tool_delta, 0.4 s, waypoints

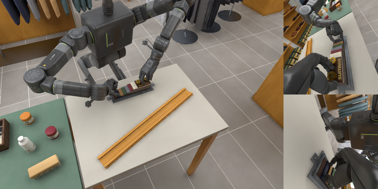R -147 839 727, 57 78 25, -40 0 92, 13, tips 14 27 124, 15 67 125, 6 43 73, -10 41 65, -21 40 59. L 24 801 799, 0 100 1, 66 -1 75, 32, tips 15 -23 124, 24 -70 126, 6 -70 125, -10 -40 65, -21 -40 59. Base. Camera 872, 0 76 65, 100 0 0

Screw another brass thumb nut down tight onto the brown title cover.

R503500503500501500499t501501500i500499499m500500499r500500499l501500499 L500501500501500468501t501501500i500499500m500500500r500500501l500501501 B499500500
